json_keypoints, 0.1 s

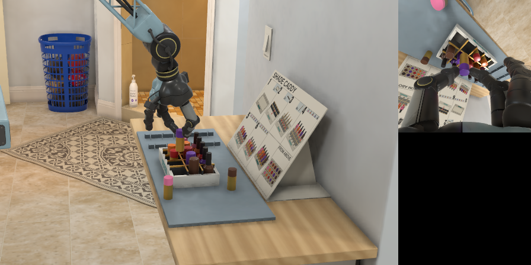R 627 -155 169, 28 20 -94, -49 87 4, 19, tips 0 -23 175, 30 94 176, 0 20 177, -30 104 172. Camera 105 -1649 738, 34 88 -34, 94 -35 4
{"arm": {"points": [593.8, -179.2, 282.0, 636.6, -171.9, 168.5, 617.5, -137.9, 170.2], "thumb": [0.0, -22.8, 175.0], "index": [30.3, 94.4, 175.9], "middle": [0.0, 19.6, 177.1], "ring": [-30.3, 104.5, 171.9]}}

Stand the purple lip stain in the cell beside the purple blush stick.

{"arm": {"points": [590.2, -164.9, 259.3, 629.5, -150.1, 146.3, 617.4, -129.1, 147.4], "thumb": [0.0, -12.9, 171.5], "index": [30.3, 94.1, 175.9], "middle": [0.0, 4.2, 171.3], "ring": [-30.3, 100.1, 174.3]}}
